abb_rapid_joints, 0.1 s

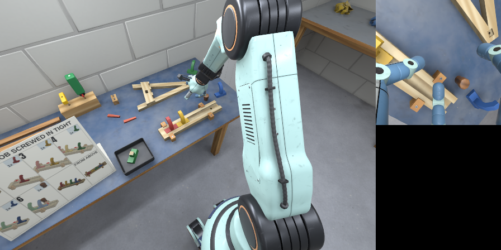R joints 21 34 102 47 19 8, 566 -169 145, 44 5 -90, 31 -94 10, 64, tips 0 -29 146, 54 32 147, -25 14 146. Torso joints 280. Base. Camera 34 173 760, 49 -30 -82, -51 -86 0
MoveAbsJ [20.8,33.9,101.9,47.2,19.2,7.8], vmax, fine, tool0;
g_MoveTo 64.0;
Set_thumb [0.0,-28.6,146.3];
Set_index [54.5,31.5,146.7];
Set_middle [-24.6,14.4,146.4];
Set_torso [280.0];
Set_base [0.0,0.0,0.0];

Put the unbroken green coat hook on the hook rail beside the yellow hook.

MoveAbsJ [22.9,36.5,96.0,32.1,18.6,27.6], vmax, fine, tool0;
g_MoveTo 64.1;
Set_thumb [0.0,-29.4,146.6];
Set_index [54.4,31.5,146.5];
Set_middle [-24.5,14.4,146.4];
